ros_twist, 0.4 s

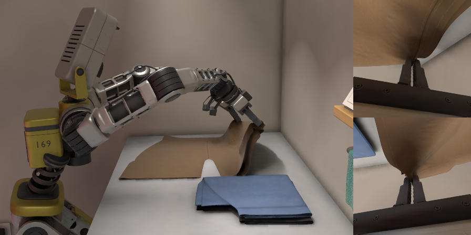R 639 -156 961, 67 -9 -74, 14 99 0, 7. L 712 197 881, 57 -2 -82, 4 100 0, 6. Base. Camera 17 -1485 1350, 24 94 -24, 97 -26 -4

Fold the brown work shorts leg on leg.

right_twist: {linear: {x: 0.000, y: 0.000, z: 0.000}, angular: {x: 0.00, y: 0.00, z: 0.00}}
right_gripper: {position: 0.005}
left_twist: {linear: {x: 0.000, y: 0.000, z: 0.000}, angular: {x: 0.00, y: 0.00, z: 0.00}}
left_gripper: {position: 0.008}
cmd_vel: {linear: {x: -0.064, y: 0.000}, angular: {z: 0.035}}
